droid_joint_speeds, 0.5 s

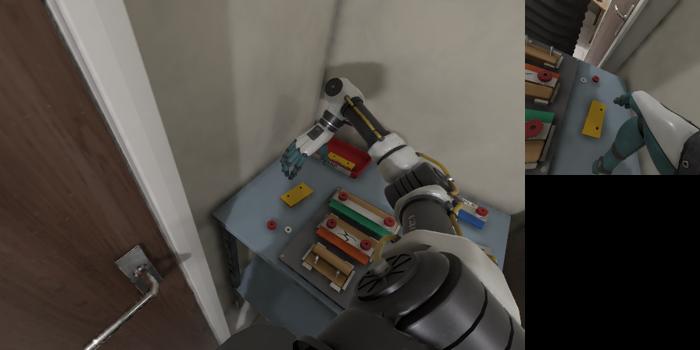R joints 24 61 75 96 -103 -82, 390 -510 88, -2 3 -100, 21 98 2, 96, tips 15 -19 119, 21 109 123, 4 112 122, -12 113 118, -29 111 97. Torso joints 358. Base. Head -39 44. Camera 67 -58 611, 53 -45 -72, -63 -77 2

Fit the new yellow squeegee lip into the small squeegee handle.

[-0.01, 0.01, 0.01, 0.01, 0.01, 0.00, 0.00, 0.000, 0.000, 0.000, 0.000, 0.000, 0.000, 0.000, 0.000, 0.000, 0.000, 0.000, 0.000, 0.000, 0.000, 0.000, 0.000, -0.013, -0.003, 0.087, 0.00, 0.00]
